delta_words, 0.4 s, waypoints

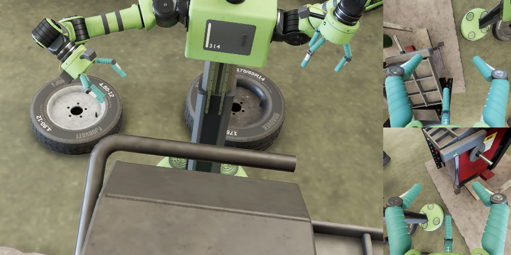R -130 1172 1021, 75 52 -40, -27 -31 -91, 102. L 408 1018 1032, -23 97 -8, -15 5 99, 102. Camera 2590, 6 79 61, 100 -8 0

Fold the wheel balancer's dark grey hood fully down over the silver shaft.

R right 64 up 75 near 82 tipnear 2 cw 24 tipleft 2 L right 0
